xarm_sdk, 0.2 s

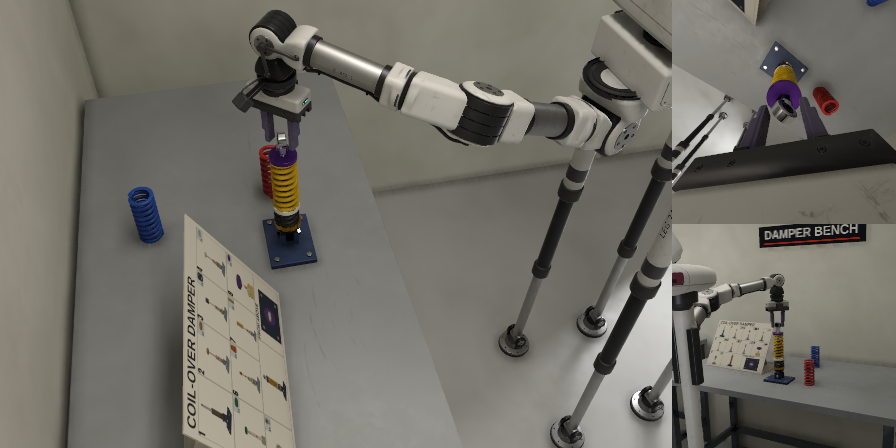R 848 -144 1079, 0 0 -100, 69 -72 0, 42. Base. Camera 1057 861 1937, -20 -65 -73, -95 30 0
arm.set_servo_cartesian([848.1, -143.9, 1079.1, 180.0, 0.1, 43.8])
arm.set_gripper_position(324)
base.move(0.0, 0.0, 0.0)

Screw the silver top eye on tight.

arm.set_servo_cartesian([848.0, -144.0, 1079.7, 180.0, 0.1, 69.8])
